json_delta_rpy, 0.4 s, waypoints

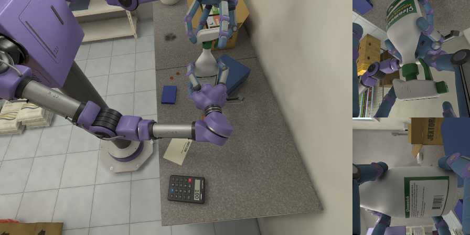R 691 -104 225, -10 99 -7, -69 -12 -71, 132, tips 0 -72 179, 82 -3 179, -3 80 179, -69 -1 179. L 691 -103 381, -22 -59 -77, 94 9 -34, 72, tips 0 47 178, 121 0 175, -2 -45 177, -120 0 175. Camera 643 -638 803, -9 49 -86, 100 3 -9

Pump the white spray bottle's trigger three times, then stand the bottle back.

{"right": {"position": {"x": -0.5, "y": -0.2, "z": 0.7}, "rotation": {"roll": 0.1, "pitch": 0.3, "yaw": 0.0}, "grip": 0.60, "thumb": {"thumb_x": 0.0, "thumb_y": 8.4, "thumb_z": -0.4}, "index": {"index_x": -39.0, "index_y": 10.9, "index_z": -5.0}, "middle": {"middle_x": 6.4, "middle_y": -36.9, "middle_z": -5.0}, "ring": {"ring_x": 22.1, "ring_y": 1.8, "ring_z": -3.9}}, "left": {"position": {"x": 4.3, "y": 0.6, "z": 1.2}, "rotation": {"roll": 0.1, "pitch": -0.8, "yaw": 0.0}, "grip": 0.49, "thumb": {"thumb_x": 0.0, "thumb_y": 15.6, "thumb_z": 0.1}, "index": {"index_x": 13.1, "index_y": 0.0, "index_z": -8.0}, "middle": {"middle_x": 0.5, "middle_y": -17.2, "middle_z": 1.1}, "ring": {"ring_x": -13.9, "ring_y": 0.0, "ring_z": -8.1}}}
